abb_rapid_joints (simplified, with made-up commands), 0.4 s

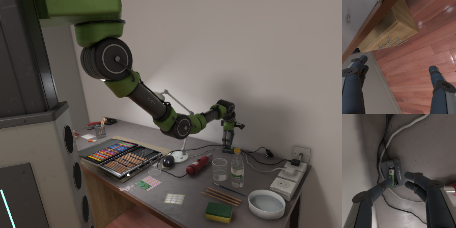R joints 61 36 59 11 -58 165, 417 -783 729, -1 5 -100, -67 74 4, 25, tips 0 -22 146, 12 20 146, -12 20 146. L joints 5 30 63 -1 -104 -6, 689 273 690, 48 0 -88, -88 0 -48, 126, tips 0 75 145, 12 -74 147, -12 -74 147. Torso joints 504. Camera -607 -263 1252, 94 -19 -28, -22 -97 -9
T_ROB_R: MoveAbsJ [60.9,35.8,59.0,10.9,-58.5,164.5], v10, fine, tool0;
T_ROB_R: g_MoveTo 25.3;
T_ROB_R: Set_thumb [0.0,-22.4,145.7];
T_ROB_R: Set_index [11.5,19.9,146.1];
T_ROB_R: Set_middle [-11.5,20.1,146.2];
T_ROB_L: MoveAbsJ [5.4,30.1,62.9,-1.1,-104.3,-5.5], v10, fine, tool0;
T_ROB_L: g_MoveTo 126.1;
T_ROB_L: Set_thumb [0.0,75.2,145.4];
T_ROB_L: Set_index [11.5,-74.1,146.5];
T_ROB_L: Set_middle [-11.5,-74.1,146.5];
Set_torso [504.3];

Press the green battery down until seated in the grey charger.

T_ROB_R: MoveAbsJ [60.3,38.4,50.9,9.7,-52.0,164.4], v100, fine, tool0;
T_ROB_R: g_MoveTo 25.1;
T_ROB_R: Set_thumb [0.0,-21.6,145.6];
T_ROB_R: Set_index [11.5,20.0,146.1];
T_ROB_R: Set_middle [-11.5,19.5,146.7];
